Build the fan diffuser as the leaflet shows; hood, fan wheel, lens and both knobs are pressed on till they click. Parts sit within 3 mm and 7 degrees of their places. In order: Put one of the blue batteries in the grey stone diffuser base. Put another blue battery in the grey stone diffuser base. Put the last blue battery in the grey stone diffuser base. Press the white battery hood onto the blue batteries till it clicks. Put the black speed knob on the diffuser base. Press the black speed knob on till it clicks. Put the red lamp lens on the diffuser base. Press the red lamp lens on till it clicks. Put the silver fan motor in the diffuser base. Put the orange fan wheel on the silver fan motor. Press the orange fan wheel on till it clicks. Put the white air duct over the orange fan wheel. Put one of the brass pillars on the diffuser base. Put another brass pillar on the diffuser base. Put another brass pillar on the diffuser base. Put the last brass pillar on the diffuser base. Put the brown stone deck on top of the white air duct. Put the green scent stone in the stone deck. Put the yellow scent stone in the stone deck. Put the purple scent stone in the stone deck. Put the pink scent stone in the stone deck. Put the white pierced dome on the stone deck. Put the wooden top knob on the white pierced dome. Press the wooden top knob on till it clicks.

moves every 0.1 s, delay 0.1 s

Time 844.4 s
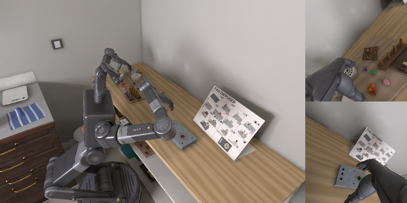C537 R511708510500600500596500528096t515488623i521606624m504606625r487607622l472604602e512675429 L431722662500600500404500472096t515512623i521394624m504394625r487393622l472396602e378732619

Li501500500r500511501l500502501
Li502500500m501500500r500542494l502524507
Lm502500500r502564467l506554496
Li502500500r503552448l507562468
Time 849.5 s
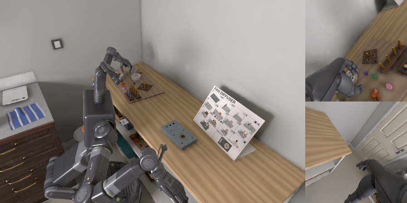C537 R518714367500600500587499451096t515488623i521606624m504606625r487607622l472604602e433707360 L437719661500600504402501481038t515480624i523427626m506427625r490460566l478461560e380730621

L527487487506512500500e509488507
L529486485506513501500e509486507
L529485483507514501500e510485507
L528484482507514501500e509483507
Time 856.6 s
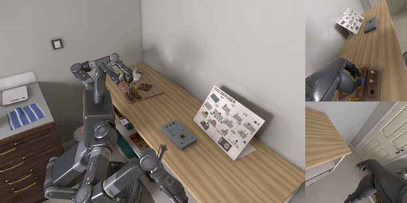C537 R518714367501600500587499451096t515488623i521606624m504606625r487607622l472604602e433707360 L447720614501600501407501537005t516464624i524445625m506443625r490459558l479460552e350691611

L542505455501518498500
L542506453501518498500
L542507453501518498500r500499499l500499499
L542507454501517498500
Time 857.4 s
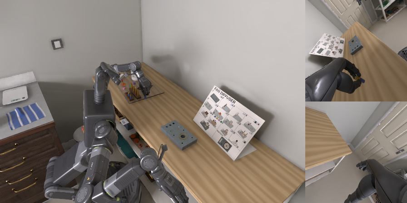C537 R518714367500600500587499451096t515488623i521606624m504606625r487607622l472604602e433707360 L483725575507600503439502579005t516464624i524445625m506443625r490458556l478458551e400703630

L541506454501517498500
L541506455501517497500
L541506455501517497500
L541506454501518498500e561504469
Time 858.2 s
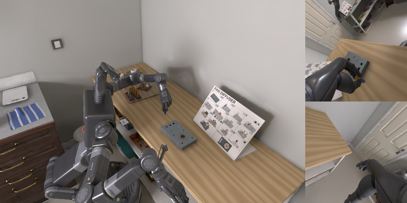C537 R519714367500600500587500451096t515488623i521606624m504606625r487607622l472604602e433707360 L519730535512599501486500599005t516464624i524445625m506443625r490458556l478458551e457709610

L532510464500514496500
L519515478500509493500
L505518492500503490500
L498513501
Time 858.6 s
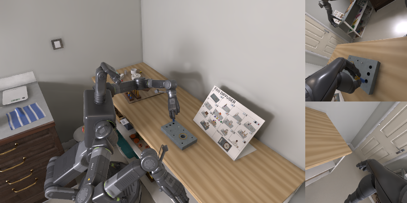C537 R519714367500600500587500451096t515488623i521606624m504606625r487607622l472604602e433707360 L531736522519598500503500600005t516464624i524445625m506443625r490458556l478458551e470711594

hold
L499499501500500499500t500491497i499505498r500499499
hold
hold
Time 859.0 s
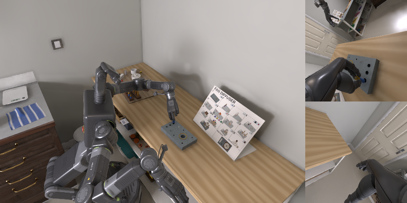C537 R519714367500600500587500451096t515488623i521606624m504606625r487607622l472604602e433707360 L531738523524597500503500600005t515464624i524445625m506443625r490457556l478458551e469714596

R499498501
hold
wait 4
L498498501
L497498501
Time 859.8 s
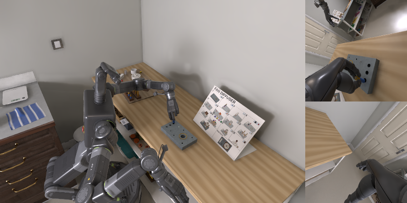C537 R519714367500600500587500451096t515488623i521606624m504606625r487607622l472604602e433707360 L531738523524597500503500600005t515464624i524445625m506443625r490457556l478458551e469714596

hold
hold
hold
L499501500498500499500e498500502
L498503500497501498500
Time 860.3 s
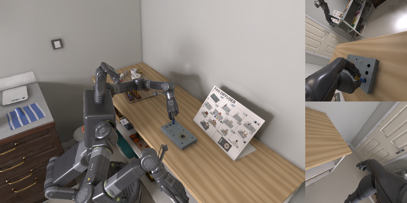C537 R519714367500600500587500451096t515488623i521606624m504606625r487607622l472604602e433707360 L530738523524597499503500600005t515464624i524445625m506443625r490457556l478458551e469714597

L498504500497501499500
L498503500
L497501500
L496500500
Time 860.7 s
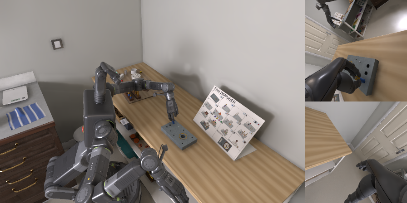C537 R519714367500600500587500451096t515488623i521606624m504606625r487607622l472604602e433707360 L530740523525597496504503600005t515464624i524445625m506443625r490457556l478458551e467715598

L499500501500500505500
L503499501500500510500
L506499500501500512500
L506501500501500512500
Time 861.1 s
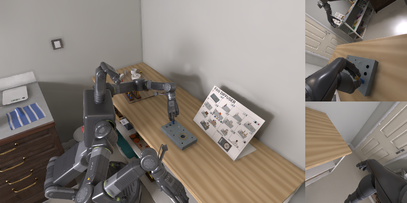C537 R519714367500600500587500451096t515488623i521606624m504606625r487607622l472604602e433707360 L530740523516599496503503600005t515464624i524445625m506443625r490457556l478458551e469715596

L506502500501500510500
L504501501500500508500
L502500501
hold
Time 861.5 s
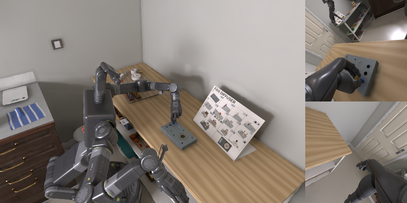C537 R519714367500600500587500451096t515488623i521606624m504606625r487607622l472604602e433707360 L532741523502600497503503600005t515464624i524445625m506443625r490457556l478458551e473713589

hold
L499503500
L499507500
L499508501
L499506501
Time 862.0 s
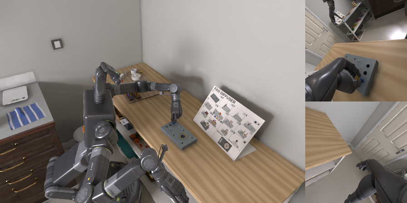C537 R519714367500600500587500451096t515488623i521606624m504606625r487607622l472604602e433707360 L533743522502600497503503600005t515464624i524445625m506443625r490457556l478458551e473714589

L499505501
L498504500
hold
L499500501
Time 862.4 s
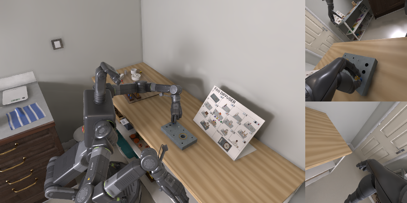C537 R519714367500600500587500451096t515488623i521606624m504606625r487607622l472604602e433707360 L533746522502600497503503600005t515464624i524445625m506443625r490457556l478458551e473715589

hold
hold
L499499500t500493498i499503499m500505498
Lt500498499i500501499m500502499
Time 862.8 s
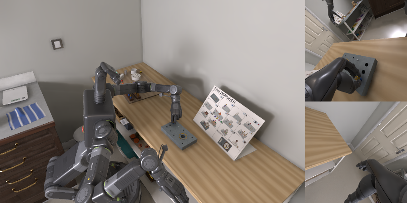C537 R519714367500600500587500451096t515488623i521606624m504606625r487607622l472604602e433707360 L533746523502600497503503600005t515465624i524445625m506443625r490457556l478458551e473715589

Lt500501500i500499500m500499500
L499498501t500501500i500499500m500498500
Lt500501500i500498500m500498500
Lt500502500i500497500m500497500
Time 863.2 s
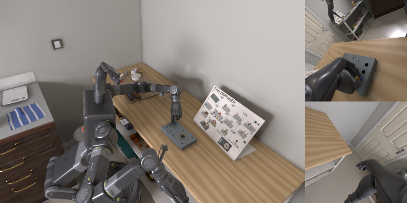C537 R519714367500600500587500451096t515488623i521606624m504606625r487607622l472604602e433707360 L533746522502600497503503600008t515466624i524444625m506442625r490457556l478458551e473715589

L499497501t500506500i500492500m500493500r500501501l500501501
L499495501t500511500i500486500m500488500r500501502l500500503
L499488500502500501500t500512501i500486501m500488500r500501505l500501504
L497480501503499502500t500508501r500501504l501502506
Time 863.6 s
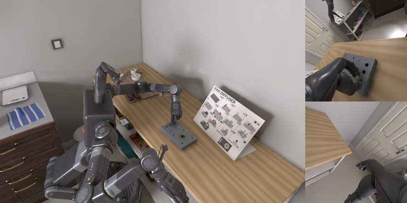C537 R519714367500600500587500451096t515488623i521606624m504606625r487607622l472604602e433707360 L533745523502600497503503600021t515472624i524437625m506435625r490458557l478459552e473715589

L488476510502495501500t500504500r500501506e495485513
L478478522501490500500r500501505l500501502
R498498502500500500500 L466484536500484500500r500501505l500500502
L458491545500480500500m501500500r500500502
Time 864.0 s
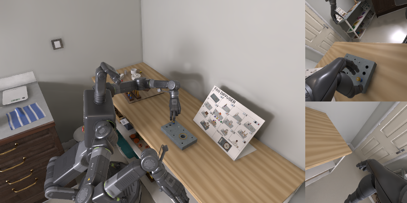C537 R519714367500600500587500451096t515488623i521606624m504606625r487607622l472604602e433707360 L528737527501600500496500600037t515480624i524427626m506427625r490459563l478460557e470710594

L454495548499479501500r500500501
L454495548500478501500e441497549
L454495546500479501500r500500501e437493542
L454495546500479500500l501501501
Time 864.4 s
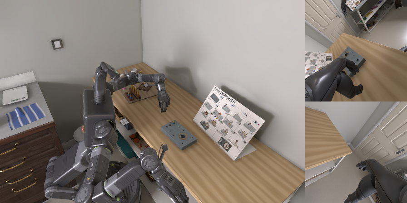C537 R519714367500600500587500451096t515488623i521606624m504606625r487607622l472604602e433707360 L510734546500600500465500594038t515480624i524427626m507427625r490460565l478460559e448711616

L454495546500479500500
L454496548500478501500
L455495548500478501500
L454495548500478501500
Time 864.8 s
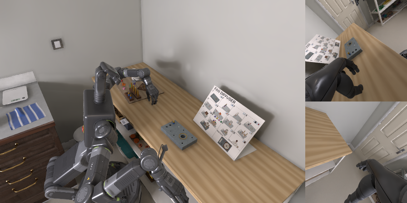C537 R519714367500600500587500451096t515488623i521606624m504606625r487607622l472604602e433707360 L491732565501600500438500578038t515480624i524427626m507427625r490460566l479461560e418707629

L455496547500479501500
L455496548500479500500
L455495549500478500500e417477476
L455495549500478500500
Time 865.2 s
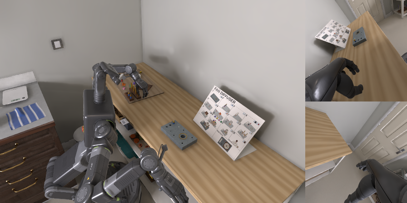C537 R518714367500600500587500451096t515488623i521606624m504606625r487607622l472604602e433707360 L471730585501600500417501555038t515480624i524427626m507427625r490460566l479461560e382698628

L455496548500478501500
L457497546500479501500
L463504540500482501500
L473514529500487501500
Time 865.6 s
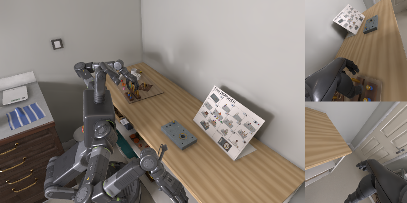C537 R518714367500600500587500451096t515488623i521606624m504606625r487607622l472604602e433707360 L452729605501600500403501526038t515480624i524427626m507427625r490460566l479461560e352690612

L486522517500492501500
L496525507
L501517501
L501506500
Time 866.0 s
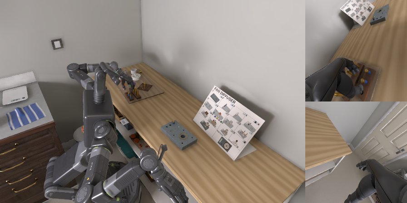C537 R518714367500600500587500451096t515488623i521606624m504606625r487607622l472604602e433707360 L444737613500600499401500513038t515480624i524427626m507427625r490460566l479461560e345688605

hold
hold
hold
hold
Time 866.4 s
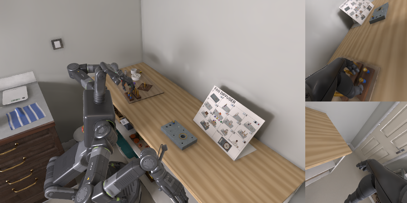C537 R518714367500600500587500451096t515488623i521606624m504606625r487607622l472604602e433707360 L444738613500600500401500513038t515480624i524427626m507427625r490460566l479461560e345688605

L502500501
L503501501
L503501501
hold
hold
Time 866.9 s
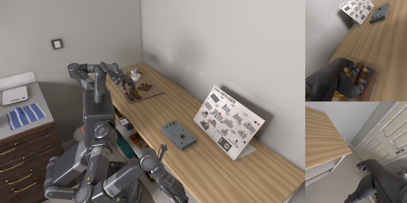C537 R518714367500600500587500451096t515488623i521606624m504606625r487607622l472604602e433707360 L445738613500600500401500513038t515480624i524427626m507427625r490460566l479461560e345688605

hold
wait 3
L500508501t500496500i500506500m500505500
L499516501e499503499
L500517501t500496500i500506500m500505500e499503500
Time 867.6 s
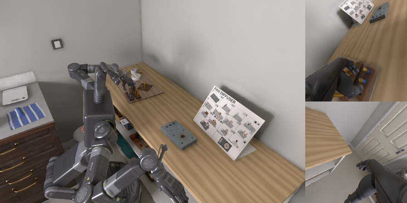C537 R518714367500600500587500451096t515488623i521606624m504606625r487607622l472604602e433707360 L445741613500600500401500513034t515478624i524430626m507429625r490460566l479461560e345688605

L501513500t500496501i500507500m500505500
L501507500t500497500i500506500m500505500
L500503500t500496500i500507500m500505500
Lt500495500i500507500m500505500
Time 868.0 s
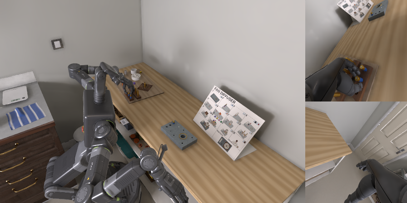C537 R518714367500600500587500451096t515488623i521606624m504606625r487607622l472604602e433707360 L444745613500600500401500513022t515474625i524438626m507436625r490460566l479461560e345689606

Li500507500m500505500
Lt500495500i500507499m500505500
Lt500495500i500507499m500506500
Lt500495500m500506500
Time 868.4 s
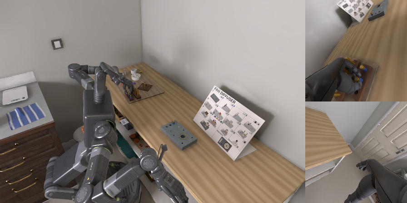C537 R518714367500600500587500451096t515488623i521606624m504606625r487607622l472604602e433707360 L444745613500600500401500513010t515469625i524446626m507442626r490460566l479461560e345689605

Lt500499500i499502500m500503500
Lt500495498i499501499m499502498r500500499
Lt501490496i498503498m499504497r500500497l500500498
L501500501t501487496i498505498m499505497l501500497
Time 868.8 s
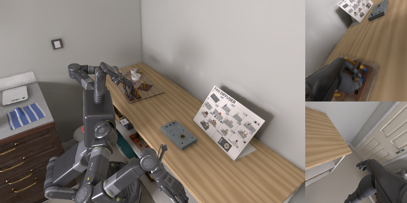C537 R518714367500600500587500451096t515488623i521606624m504606625r487607622l472604602e433707360 L444745613500600500401500513007t515468625i524448625m506443626r490460566l479461560e345689605

L501498501r500500497
L501494501m500506497r500500497l501499497
L501490501r500500497
L501487500r500500497l500500498
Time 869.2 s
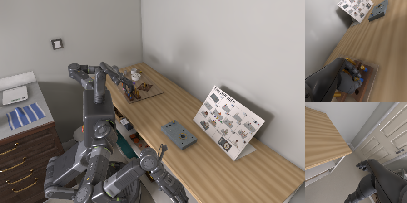C537 R518714367500600500587500451096t515488623i521606624m504606625r487607622l472604602e433707360 L444744613500600500401500513005t515466624i523448625m506443625r490460562l479461556e345689605

L501483500i499505498r500500497l500500498
L502473499
L505465495500502500500t500490497r500499497l500499498
L517472481501510499500
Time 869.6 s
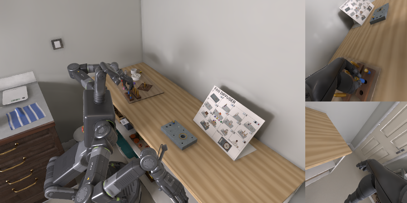C537 R518714367500600500587500451096t515488623i521606624m504606625r487607622l472604602e433707360 L445734612500600500401500513005t515466624i523449625m506443625r491460559l479460554e345689605

L529486467501518499500
L537496458501522499500i499504498r499499499l500499499
L539499455501524498500
L540500453501524498500
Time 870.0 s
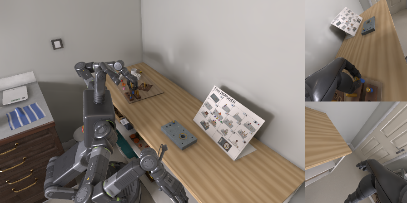C537 R518714367500600500587500451096t515488623i521606624m504606625r487607622l472604602e433707360 L457729598502600502408501538004t515466624i523449625m506443625r490459557l479459552e356691615

L539500454501524498500r500499499l500499499
L540500453501524498500
L540500454501523498500
L539500454501523498500e579519508
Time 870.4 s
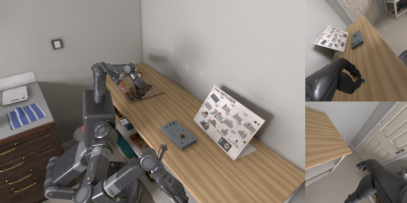C537 R518714367500600500587500451096t515488623i521606624m504606625r487607622l472604602e433707360 L474729578505600502427502568004t515466624i523449625m506443625r490458556l478458551e385699628

L539499454501524497500e578514499
L539499453501524497500e577511491
L539500453501524498500
L539499453501524498500
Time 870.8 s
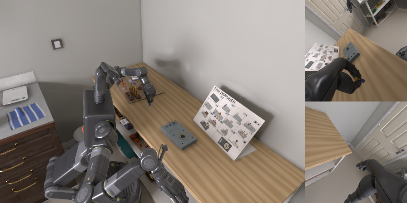C537 R518714367500600500587500451096t515488623i521606624m504606625r487607622l472604602e433707360 L491729559509600501455503589004t515466624i523449625m506443625r490458556l478458551e419706629

L538500454501524498500
L538499454501524497500
L538499453501524497500
L538499454501523497500e554496454
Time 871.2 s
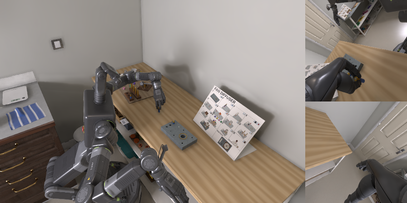C537 R519714367500600500587500451096t515488623i521606624m504606625r487607622l472604602e433707360 L508729539511599500489501599004t515466624i523449625m506443625r490458556l478458551e449709616

L536500456501522497500e547494452
L530506462500519496500t500490497i500501500m499508497r500499499e535499457
L521513472499515494500e521505470
L510520487499508493500
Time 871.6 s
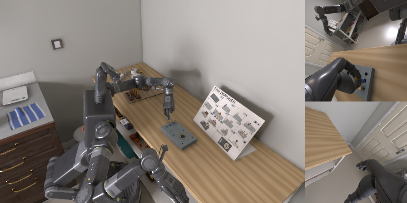C537 R519714367500600500587500451096t515488623i521606624m504606625r487607622l472604602e433707360 L523731521515599497519500598004t515465624i523450625m506443626r490457556l478458551e469708596

L502522497498502492500
L498514501
hold
hold
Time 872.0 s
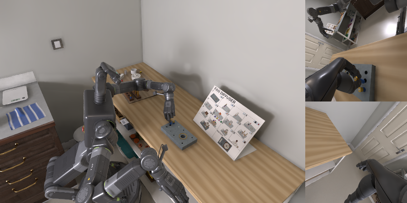C537 R519714367500600500587500451096t515488623i521606624m504606625r487607622l472604602e433707360 L525738519523597494523500597004t515465624i524450625m505443626r490457555l478458551e470713595

L499499500
hold
hold
L498499501t499491497m500508496
L497498501
